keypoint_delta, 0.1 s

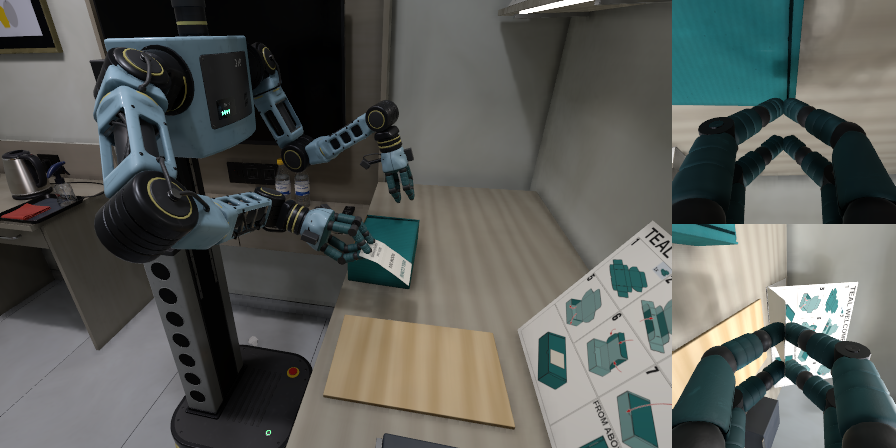R 51 380 627, 92 31 -25, 30 -95 -8, 0, tips 19 -4 130, 19 6 130, -19 6 130, -19 -5 130. L 177 392 912, 30 95 -8, 27 0 96, 0, tips 19 6 131, 19 -7 131, -19 -7 131, -19 6 131. Base. Camera 1389, -1 46 89, 100 2 0

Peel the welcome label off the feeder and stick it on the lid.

R512504562500499501500499501t500512494i500478487m500479487r500518490 L501500500500499500500499500t500498499i500506498m500505498r500495497 B500500500
